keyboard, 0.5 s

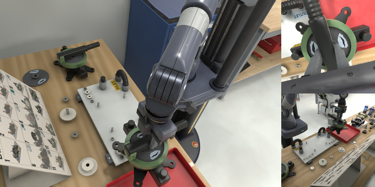R 98 541 317, 1 100 0, 52 0 -86, 29. Base. Camera 740, 10 74 67, 99 -13 0

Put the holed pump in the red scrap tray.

> d40 f12 s100 x28
